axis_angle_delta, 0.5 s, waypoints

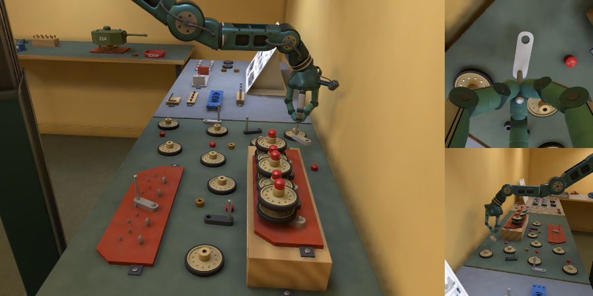R 655 -171 112, 0 0 -100, -99 13 0, 3, tips 0 -9 152, 9 5 152, -9 5 152. Base. Camera 56 -965 500, 36 81 -46, 92 -39 2

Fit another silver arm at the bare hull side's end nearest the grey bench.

position: 0.0 0.0 3.3; gripper: 0.0; thumb: 0.0 1.0 -0.5; index: -1.3 -0.7 -0.8; middle: 1.3 -0.8 -0.7
base: 0.0 0.0 0.0
